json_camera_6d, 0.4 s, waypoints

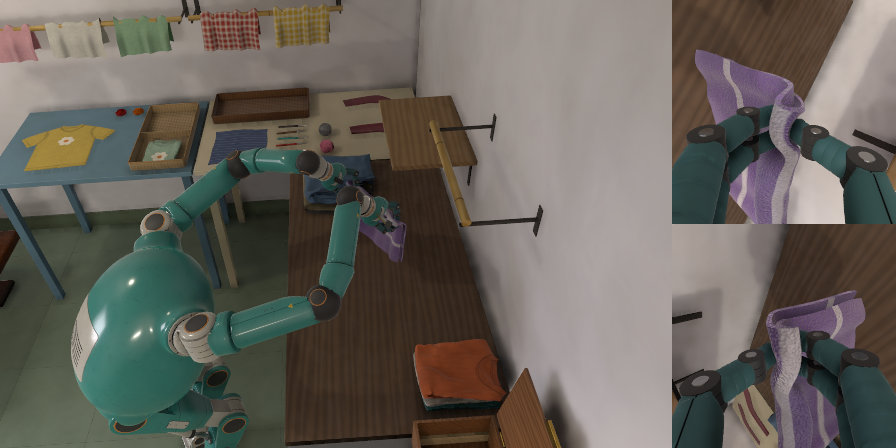R 178 -10 1696, 60 25 76, -55 81 17, 2, tips 0 -11 144, 12 8 146, -12 8 146. L 59 -119 1819, 60 26 75, 56 -81 -16, 2, tips 0 10 144, 12 -9 146, -12 -9 146. Base. Camera 2170, -5 -74 -67
{"right": {"position": [0.178, -0.010, 1.696], "rotation": [0.579, 0.524, -0.625, -0.554, 0.815, 0.169], "gripper": 0.002, "thumb": [0.000, -0.011, 0.144], "index": [0.012, 0.008, 0.146], "middle": [-0.012, 0.008, 0.146]}, "left": {"position": [0.059, -0.119, 1.819], "rotation": [-0.571, -0.516, 0.639, 0.557, -0.815, -0.161], "gripper": 0.002, "thumb": [0.000, 0.010, 0.144], "index": [0.012, -0.009, 0.146], "middle": [-0.012, -0.009, 0.146]}, "base": [0.000, 0.000, 0.000]}

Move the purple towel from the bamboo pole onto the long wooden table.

{"right": {"position": [0.214, 0.018, 1.756], "rotation": [0.592, 0.513, -0.622, -0.562, 0.816, 0.137], "gripper": 0.000, "thumb": [0.000, 0.002, 0.138], "index": [0.012, -0.003, 0.142], "middle": [-0.012, -0.002, 0.142]}, "left": {"position": [0.092, -0.089, 1.879], "rotation": [-0.585, -0.511, 0.629, 0.567, -0.813, -0.133], "gripper": 0.000, "thumb": [0.000, -0.001, 0.139], "index": [0.012, 0.002, 0.142], "middle": [-0.012, 0.001, 0.142]}, "base": [0.000, 0.000, 0.000]}
